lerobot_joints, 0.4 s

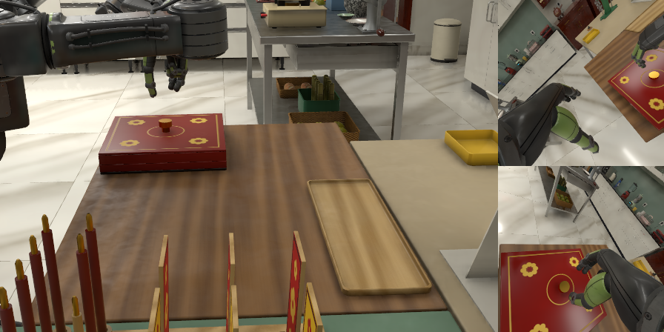R joints 92 23 -88 118 56 -81 80, 430 29 152, 0 5 -100, 95 32 1, 47, tips 15 15 125, 24 77 126, 7 78 125, -9 40 66, -21 39 59. L joints 77 57 -43 100 85 -90 3, 500 276 275, 0 0 -100, -82 57 0, 96, tips 15 12 123, 21 -106 124, 4 -106 125, -13 -107 122, -28 -104 102. Torso joints 317. Base. Camera -118 -1213 495, 49 79 -37, 85 -53 -1
{"right_j1.pos": 92.1, "right_j2.pos": 22.5, "right_j3.pos": -88.2, "right_j4.pos": 117.7, "right_j5.pos": 56.3, "right_j6.pos": -80.9, "right_j7.pos": 80.3, "right_grip.pos": 49, "right_thumb_x.pos": 15.1, "right_thumb_y.pos": 15.4, "right_thumb_z.pos": 124.7, "right_index_x.pos": 23.9, "right_index_y.pos": 77.4, "right_index_z.pos": 125.5, "right_middle_x.pos": 6.8, "right_middle_y.pos": 78.1, "right_middle_z.pos": 125.1, "right_ring_x.pos": -9.5, "right_ring_y.pos": 40.2, "right_ring_z.pos": 66.1, "right_little_x.pos": -21.2, "right_little_y.pos": 39.3, "right_little_z.pos": 59.3, "left_j1.pos": 76.6, "left_j2.pos": 56.8, "left_j3.pos": -42.6, "left_j4.pos": 99.5, "left_j5.pos": 85.0, "left_j6.pos": -89.6, "left_j7.pos": 3.4, "left_grip.pos": 100, "left_thumb_x.pos": 15.1, "left_thumb_y.pos": 12.0, "left_thumb_z.pos": 123.1, "left_index_x.pos": 21.1, "left_index_y.pos": -105.7, "left_index_z.pos": 124.2, "left_middle_x.pos": 4.0, "left_middle_y.pos": -106.2, "left_middle_z.pos": 125.3, "left_ring_x.pos": -12.5, "left_ring_y.pos": -106.9, "left_ring_z.pos": 121.5, "left_little_x.pos": -28.1, "left_little_y.pos": -104.4, "left_little_z.pos": 102.2, "t1.pos": 317.2, "forward.pos": 0.0, "left.pos": 0.0, "turn_left.pos": 0.0}

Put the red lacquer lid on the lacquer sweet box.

{"right_j1.pos": 93.0, "right_j2.pos": 22.5, "right_j3.pos": -87.2, "right_j4.pos": 117.4, "right_j5.pos": 57.8, "right_j6.pos": -81.6, "right_j7.pos": 79.7, "right_grip.pos": 49, "right_thumb_x.pos": 15.0, "right_thumb_y.pos": 15.2, "right_thumb_z.pos": 124.7, "right_index_x.pos": 23.5, "right_index_y.pos": 77.2, "right_index_z.pos": 125.7, "right_middle_x.pos": 6.9, "right_middle_y.pos": 78.2, "right_middle_z.pos": 125.1, "right_ring_x.pos": -9.5, "right_ring_y.pos": 40.3, "right_ring_z.pos": 66.2, "right_little_x.pos": -21.0, "right_little_y.pos": 39.3, "right_little_z.pos": 59.3, "left_j1.pos": 76.6, "left_j2.pos": 56.8, "left_j3.pos": -42.6, "left_j4.pos": 99.5, "left_j5.pos": 85.0, "left_j6.pos": -89.6, "left_j7.pos": 3.4, "left_grip.pos": 100, "left_thumb_x.pos": 15.1, "left_thumb_y.pos": 12.0, "left_thumb_z.pos": 123.1, "left_index_x.pos": 21.1, "left_index_y.pos": -105.7, "left_index_z.pos": 124.2, "left_middle_x.pos": 4.0, "left_middle_y.pos": -106.2, "left_middle_z.pos": 125.3, "left_ring_x.pos": -12.5, "left_ring_y.pos": -106.9, "left_ring_z.pos": 121.5, "left_little_x.pos": -28.1, "left_little_y.pos": -104.4, "left_little_z.pos": 102.2, "t1.pos": 317.2, "forward.pos": -0.1, "left.pos": 0.2, "turn_left.pos": 0.0}
